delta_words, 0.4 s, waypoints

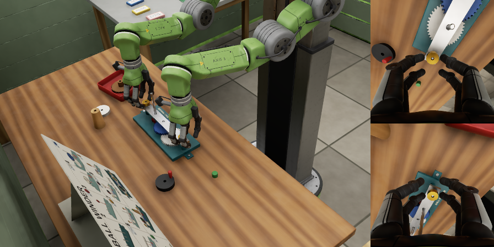R -241 859 1097, 0 100 0, 50 0 87, 30, tips 18 -23 147, 18 23 146, -18 23 147, -18 -23 146. L -81 859 892, 0 100 0, 49 0 87, 30, tips 18 23 147, 18 -23 146, -18 -23 146, -18 22 146. Base. Camera 1780, -7 67 74, 100 10 0

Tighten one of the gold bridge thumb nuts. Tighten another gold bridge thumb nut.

R near 16 ccw 56 open 1t500500500i500500500m500500500r500500500 L right 1 away 17 ccw 56i500500500m500500500r500500500 B500500500
